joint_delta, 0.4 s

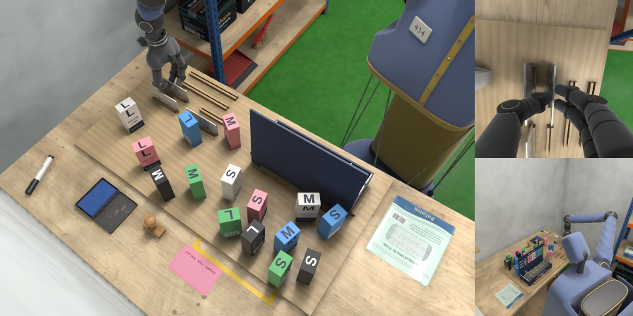R joints 130 55 -138 104 -75 19 -64, 706 -498 976, -5 -2 -100, -96 -27 5, 0, tips 0 -13 177, 15 10 179, -15 10 179. Torso joints 647. Base. Camera 1016 328 1916, -28 -43 -86, -80 60 -5

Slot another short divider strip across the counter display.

R508499502500491507498501t500515492i500488494m500488494
